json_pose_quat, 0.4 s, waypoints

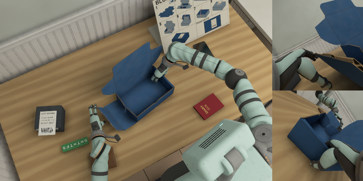R 604 -114 23, 9 -1 -100, -16 99 -3, 20, tips 13 23 105, 18 56 105, 4 56 105. L 561 236 60, 57 -36 -74, -81 -9 -58, 79, tips 13 7 104, 18 -85 105, 3 -85 105. Base. Camera 80 271 1323, 37 -18 -91, -47 -88 -2
{"right": {"position": [0.604, -0.114, 0.023], "rotation": [0.045, -0.081, 0.996, -0.009], "gripper": 0.020, "thumb": [0.013, 0.023, 0.105], "index": [0.018, 0.056, 0.105], "middle": [0.004, 0.056, 0.105]}, "left": {"position": [0.561, 0.236, 0.060], "rotation": [0.085, -0.650, 0.670, -0.348], "gripper": 0.079, "thumb": [0.013, 0.007, 0.104], "index": [0.018, -0.085, 0.105], "middle": [0.003, -0.085, 0.105]}, "base": [0.000, 0.000, 0.000]}

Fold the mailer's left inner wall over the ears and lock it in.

{"right": {"rotation": [0.046, -0.081, 0.996, -0.009], "gripper": 0.016, "thumb": [0.013, 0.026, 0.105], "index": [0.018, 0.052, 0.105], "middle": [0.004, 0.053, 0.105]}, "left": {"position": [0.553, 0.237, 0.058], "rotation": [0.073, -0.658, 0.663, -0.349], "middle": [0.004, -0.085, 0.105]}}
